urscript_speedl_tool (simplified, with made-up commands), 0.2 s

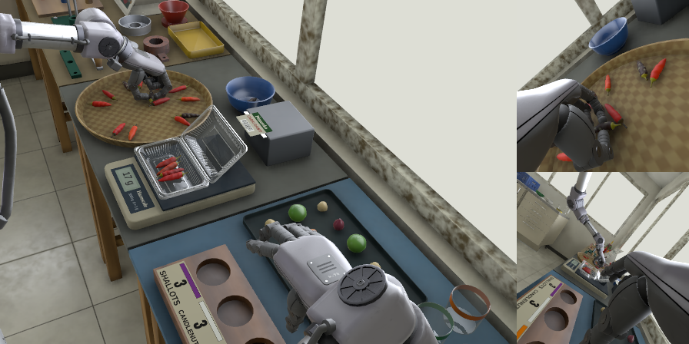R 58 545 410, -24 86 44, -40 -50 76, 96, tips 15 -12 123, 26 105 124, 5 106 125, -16 106 122, -40 102 103. L -219 686 1056, 0 100 1, -88 1 -48, 2, tips 16 -33 108, 22 -56 109, 5 -44 74, -11 -40 66, -27 -37 59. Base. Camera 1432, 4 65 76, 100 -6 0

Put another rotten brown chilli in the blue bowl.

right: speedl(in_tool([0.000, 0.000, 0.000, 0.00, 0.00, 0.00]), a=5)
right: rq_move(0)
right: set_thumb([0.000, 0.000, 0.000])
right: set_index([0.000, 0.000, 0.000])
right: set_middle([0.000, 0.000, 0.000])
right: set_ring([0.000, 0.000, 0.000])
right: set_little([0.000, 0.000, 0.000])
left: speedl(in_tool([0.001, 0.000, -0.068, 0.00, 0.00, 0.00]), a=5)
left: rq_move(254)
left: set_thumb([0.005, -0.016, 0.000])
left: set_index([0.000, 0.011, 0.000])
left: set_middle([0.000, 0.000, -0.005])
left: set_ring([0.000, 0.001, -0.013])
left: set_little([0.000, 0.000, -0.010])
set_base([0.000, 0.000, 0.00])
